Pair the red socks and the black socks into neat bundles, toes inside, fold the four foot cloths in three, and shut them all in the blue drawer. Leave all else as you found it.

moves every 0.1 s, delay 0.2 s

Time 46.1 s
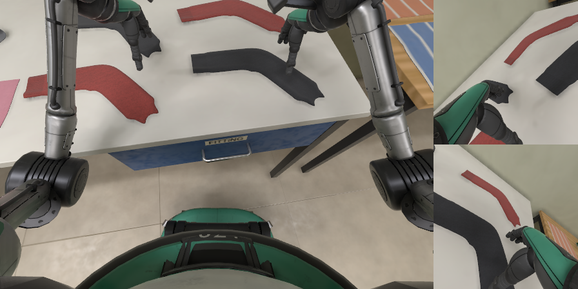C566 R546584353500600501501499600096t515488623i521606624m504606625r487607622l472604602e587580268 L453580351499600500500500400096t515512623i521394624m504394625r487393622l472396602e423585269 E501554

hold
E510495
E535484
E569468
E601453
E620444
E622443
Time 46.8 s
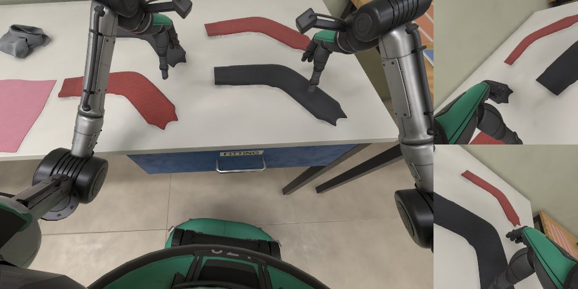C560 R571586339500600501523499597096t515488623i521606624m504606625r487607622l472604602e593582247 L480582357500600500478500403096t515512623i521394624m504394625r487393622l472396602e433586283 E513548

E605451
E571467
hold
hold
hold
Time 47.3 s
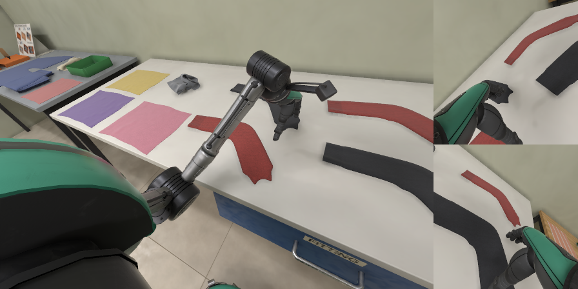C543 R614591289500600501566499575096t515488623i521606624m504606625r487607622l472604602e589588198 L542588349500600501434500425096t515512623i521394624m504394625r487393622l472396602e465592306 E542535

hold
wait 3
E491500
E471500
E441500
E409500
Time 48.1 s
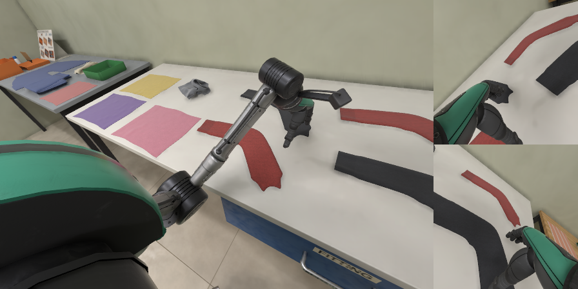C543 R614591289500600501566499575096t515488623i521606624m504606625r487607622l472604602e589588198 L542588349500600501434500425096t515512623i521394624m504394625r487393622l472396602e466592306 E542534

E379500
E357500
E342500
E337500
E341500
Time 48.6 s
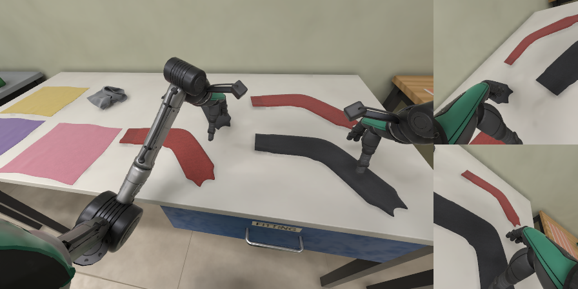C546 R566590339500600501518499598096t515488623i521606624m504606625r487607622l472604602e592587248 L474587353500600500482500402096t515512623i521394624m504394625r487393622l472396602e430591276 E511534

E354500
E376500
E405500
E440500
hold
